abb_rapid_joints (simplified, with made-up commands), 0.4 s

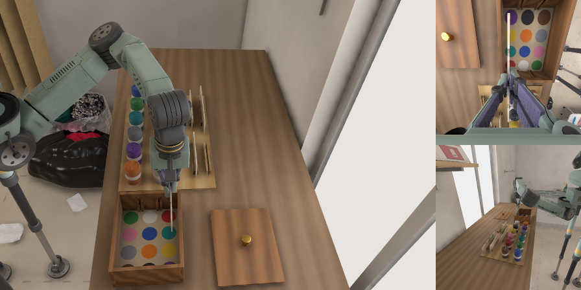R joints -43 113 73 109 62 97 18, 630 -127 168, 1 0 -100, -100 0 -1, 2. Torso joints 580. Base. Camera 627 -675 887, 13 68 -72, 99 -10 8
MoveAbsJ [-43.4,113.3,72.5,109.4,62.4,97.2,18.3], v10, fine, tool0;
g_MoveTo 2.1;
Set_torso [580.2];
Set_base [0.0,0.0,0.0];

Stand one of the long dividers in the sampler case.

MoveAbsJ [-35.6,113.2,73.8,111.9,62.3,94.9,8.9], v200, fine, tool0;
g_MoveTo 0.0;
Set_base [0.0,0.1,0.0];
